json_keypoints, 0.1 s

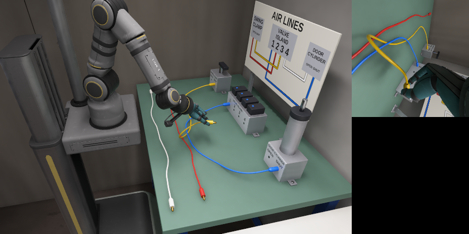R 432 -132 98, 70 -35 -63, 33 93 -15, 4, tips 14 27 105, 13 49 106, 6 38 52. Base. Camera 154 -848 655, 17 80 -58, 98 -21 0
{"arm": {"points": [348.7, -90.1, 173.7, 428.4, -143.1, 100.2, 436.5, -120.5, 96.7], "thumb": [13.8, 26.8, 105.0], "index": [13.2, 49.1, 106.3], "middle": [5.6, 38.3, 52.3]}, "base": [0.0, 0.0, 0.000]}

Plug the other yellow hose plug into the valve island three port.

{"arm": {"points": [374.5, -55.6, 154.4, 460.9, -93.5, 79.6, 464.2, -74.1, 76.3], "thumb": [15.3, 38.2, 101.9], "index": [14.7, 38.4, 102.9], "middle": [5.5, 38.0, 52.6]}}
